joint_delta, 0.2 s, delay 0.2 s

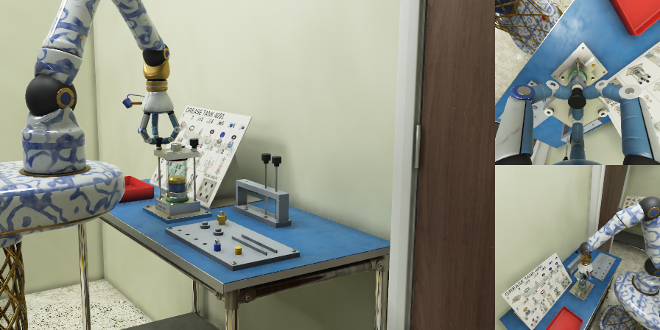R joints -21 20 9 118 -5 43 17, 401 186 190, 0 -1 -100, 96 29 -1, 19, tips 0 -18 131, 15 8 132, -15 9 132. Torso joints 582. Base. Camera -327 -1491 472, 51 84 -19, 85 -52 0

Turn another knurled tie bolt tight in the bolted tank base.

R412496396501555498968485t500516489i478488481m522487480 B500500500
